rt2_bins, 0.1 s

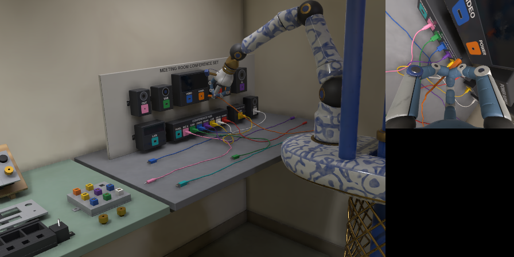R 649 9 208, 58 3 -81, 44 -86 28, 0, tips 0 -9 134, 4 3 130, -8 6 134. Base. Camera -556 1262 526, 71 -65 -26, -69 -73 -5

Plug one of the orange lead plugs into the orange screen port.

0 134 128 127 128 128 123 250 128 128 128 128 128 128 128 128 128 128 128 128
